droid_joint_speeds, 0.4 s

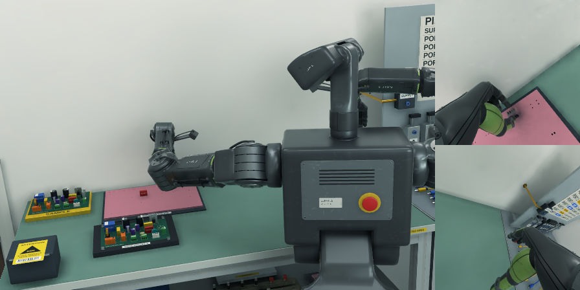R joints 113 22 -88 108 -103 99 -82, 459 -38 1053, 0 0 -100, 97 -26 0, 96, tips 15 -12 123, 21 106 124, 4 106 125, -13 107 122, -28 104 102. L joints 61 58 -42 55 59 -62 8, 590 578 870, -1 0 -100, -95 -32 1, 9, tips 15 -30 124, 15 -64 125, 7 -44 74, -10 -40 66, -21 -39 59. Torso joints 348. Base. Camera -1204 83 1559, 94 17 -30, 15 -99 -7

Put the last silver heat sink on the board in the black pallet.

[0.00, 0.00, 0.00, 0.00, 0.00, 0.00, 0.00, 0.00, 0.000, 0.000, 0.000, 0.000, 0.000, 0.000, 0.000, 0.000, 0.000, 0.000, 0.000, 0.000, 0.000, 0.000, 0.000, -0.03, -0.01, 0.00, -0.01, 0.00, 0.04, 0.00, 0.95, 0.000, 0.014, 0.003, 0.000, -0.014, 0.003, -0.002, 0.000, 0.000, 0.000, 0.001, 0.001, 0.000, 0.000, 0.002, 0.000, 0.000, 0.000, 0.000]
